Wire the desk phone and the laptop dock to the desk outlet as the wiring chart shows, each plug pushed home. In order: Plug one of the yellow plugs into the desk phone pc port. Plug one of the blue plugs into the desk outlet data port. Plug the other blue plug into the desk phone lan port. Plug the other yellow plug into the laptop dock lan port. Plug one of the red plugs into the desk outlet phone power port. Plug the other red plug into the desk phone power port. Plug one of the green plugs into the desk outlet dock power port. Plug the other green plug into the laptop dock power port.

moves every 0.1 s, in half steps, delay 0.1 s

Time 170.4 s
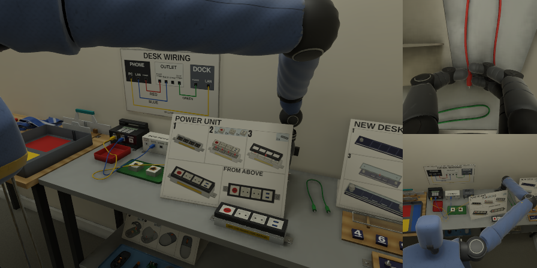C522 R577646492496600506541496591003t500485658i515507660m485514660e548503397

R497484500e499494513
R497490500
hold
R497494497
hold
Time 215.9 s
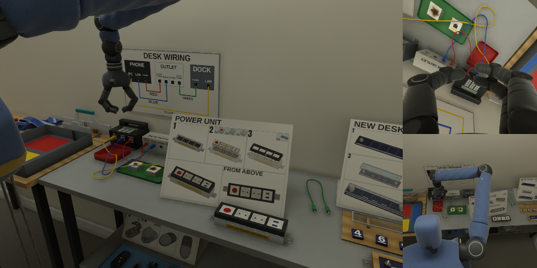C522 R417592544500600501400500494016t500480659i515518660m485519660e496470479

R531432449497454500500
R531442454497458500500e524428453
R528448460499464499500e512420456
R520454466499470499500e514446463
R514462472497474500500e517470469
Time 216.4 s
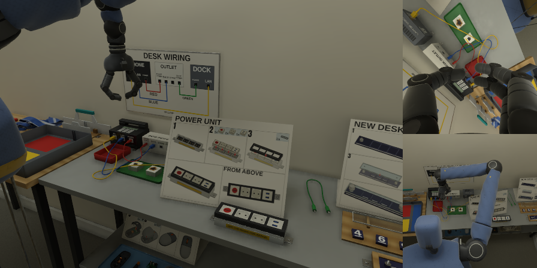C522 R425575531500600501411501454016t500480659i515518660m485519660e503451466

R508478483497484500500
R503492494
hold
hold
B500499499
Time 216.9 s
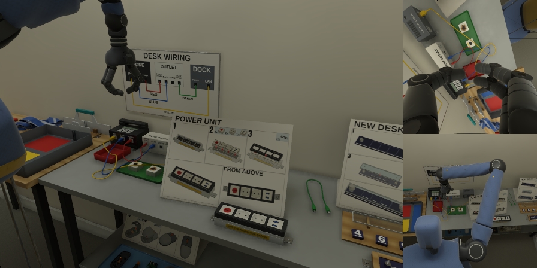C522 R428570527500600500417500444016t500480659i515518660m485519660e505446461

B501497492
B504494478
B506489463
B508484450
B509481440
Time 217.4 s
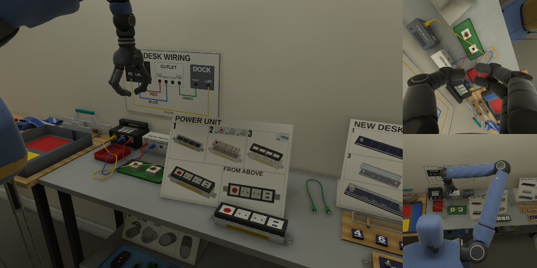C522 R440570522501600499414500449016t500480659i515518660m485519660e513446451

B510479433
B511478429
B511478429
B510480434
B508482442
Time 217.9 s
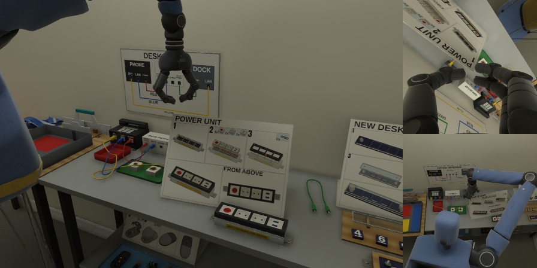C522 R485570494500600499404500472016t500480659i515518660m485519660e538446408

B507485454
B505490468
B503495484
hold
hold
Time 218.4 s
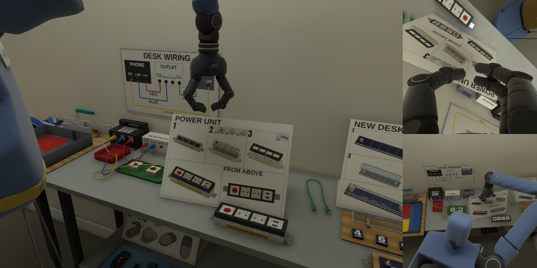C522 R508570473500600500401500486016t500480659i515518660m485519660e548446381

hold
hold
R527500487500476500500
R555500478503450500500
R569500473503438500500
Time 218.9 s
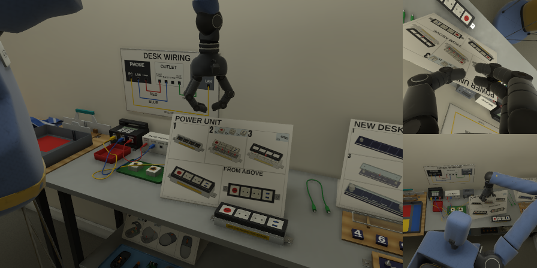C522 R510570472500600499402500479016t500480659i515518660m485519660e548446379

R572502473500434500500e510492453
R572502475499432499500e505488460
R572500475500432497500e505492460
R572500473501432499500e504492459
R575500470500432500500
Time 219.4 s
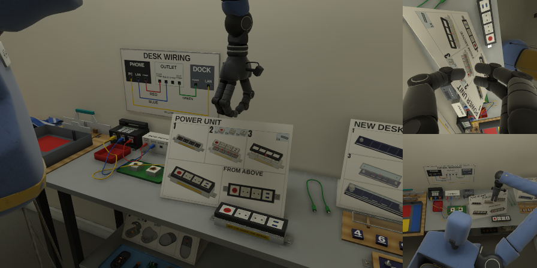C522 R530571465500600500432500427016t500480659i515518660m485519660e551444366

R576500471500432500500
R575502472500432497500
R573502474500432497500
R572500475500432497500e511516469
R572500473501432499500e512522467
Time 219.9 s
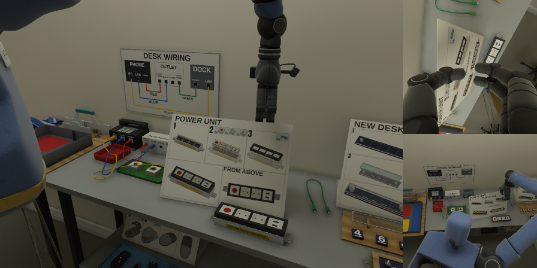C522 R551572457499600500489500401016t500480659i515518660m485519660e551442357

R575502470500432500500e508514474
R573500471500432497500e511522474
R573500474500432497500e511524477
R573506474500432497500e507518487
R575512475500432497500e511528489
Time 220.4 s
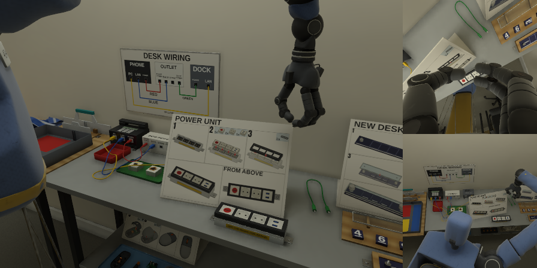C522 R572573450499600500551501414016t500480659i515518660m485519660e554446349

R573522477500432500500e513534496
R572538478500434500500
R564562487500444497500
R551582497500456497500
R535596504500470497500
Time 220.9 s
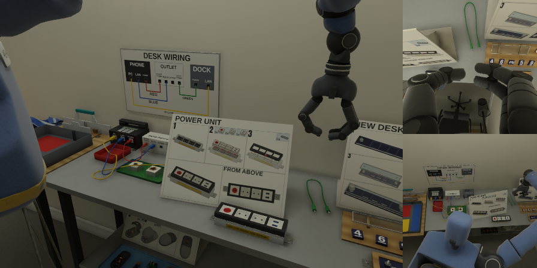C522 R592583444499600500591501458016t500480659i515518660m485519660e556453349

R521600510501482496500
R510602513503490497500
R503596511501494499500
R497592509
R494588511
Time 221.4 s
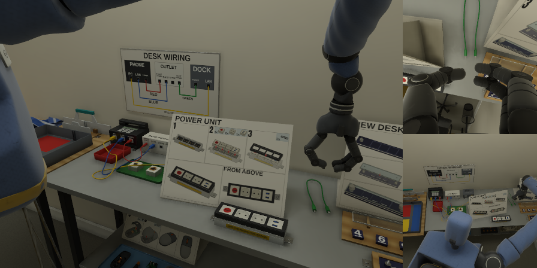C522 R599613446499600500597501475016t500480659i515518660m485519660e559471360

R490584513
R490576516501500496500
R486562520500500492500e498544540
R483550526500500492500
R482536527500500492500
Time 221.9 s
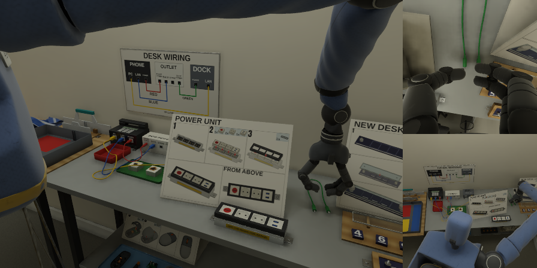C522 R598632449501600499597498476016t500480659i515518660m485519660e560482367

R483528523500500492500
R489514514
R494506506
hold
R497496500499500499500
